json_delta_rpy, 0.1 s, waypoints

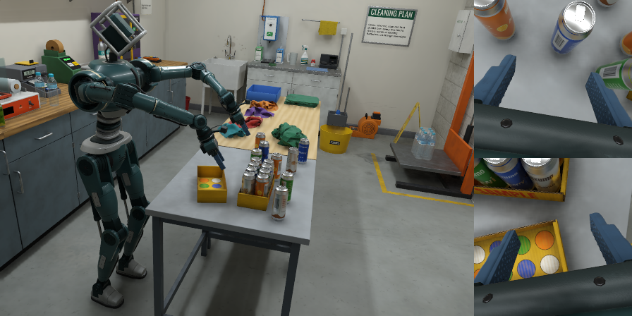R 647 -156 1019, 49 17 -85, 37 -93 3, 80. L 626 319 1019, 52 22 -83, 39 -92 0, 80. Base. Camera 1101 -1555 1659, -25 89 -39, 95 29 7

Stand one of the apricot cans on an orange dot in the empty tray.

{"right": {"position": {"x": 0.0, "y": -0.2, "z": -0.1}, "rotation": {"roll": 0.1, "pitch": -0.2, "yaw": -0.1}, "grip": 0.71}, "left": {"position": {"x": 30.7, "y": 95.9, "z": -3.3}, "rotation": {"roll": -0.5, "pitch": 2.6, "yaw": -0.6}}, "base": {"forward": 0.0, "left": -0.2, "turn_left": 0.0}}
